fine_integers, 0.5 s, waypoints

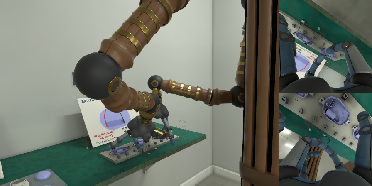R 455 40 922, 0 0 -100, -20 -98 0, 0, tips 0 -9 163, 128 0 171, 1 8 163, -128 0 171. L 460 183 915, 55 -17 -82, -78 24 -57, 12, tips 0 16 163, 144 0 160, 0 -16 163, -146 0 158. Base. Camera -320 846 1302, 74 -66 -13, -67 -74 -4
45454,4013,92167,31239,-3135,-74,0,0,-859,16350,12778,2,17069,86,765,16267,-12782,3,17069,46033,18283,91484,-16039,21683,-6851,1248,0,1587,16309,14384,-23,15956,23,-1622,16274,-14598,1,15764,0,0,0

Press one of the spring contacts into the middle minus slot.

47041,3939,90519,31256,-3136,-48,0,0,-469,16027,12221,2,17349,-13,392,15957,-12221,3,17351,46028,18279,91490,-16039,21683,-6853,1238,0,1583,16314,14653,-17,15730,23,-1613,16279,-14605,1,15776,12,-2,-1
